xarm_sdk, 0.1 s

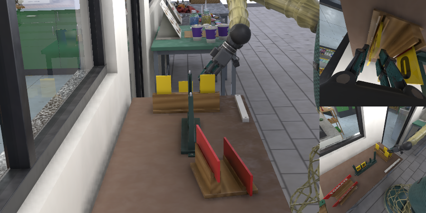R 607 -157 112, 62 -1 -79, 1 100 0, 30. Camera 708 1708 611, 5 -95 -31, -100 -4 -4
arm.set_servo_cartesian([606.6, -157.1, 111.7, -180.0, 38.2, 179.5])
arm.set_gripper_position(228)

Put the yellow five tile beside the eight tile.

arm.set_servo_cartesian([606.6, -156.1, 111.4, -180.0, 38.2, 179.5])
arm.set_gripper_position(0)
